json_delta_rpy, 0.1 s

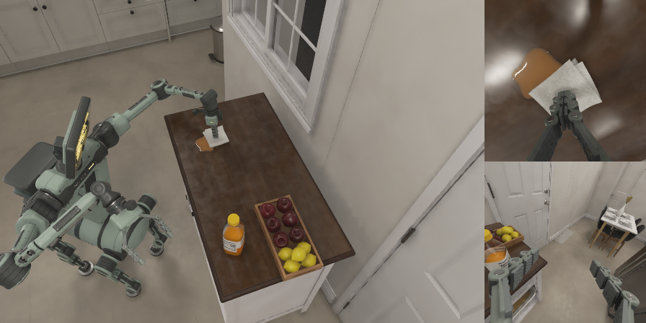R 628 -223 1208, 84 -27 -47, -31 -95 0, 100. L 487 480 929, 6 5 -100, -35 94 3, 0. Camera 1017 -536 2226, -22 56 -80, 93 37 1

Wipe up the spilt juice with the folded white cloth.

{"left": {"position": {"x": -3.8, "y": -7.1, "z": 0.1}, "rotation": {"roll": -0.4, "pitch": 0.0, "yaw": 0.1}}}
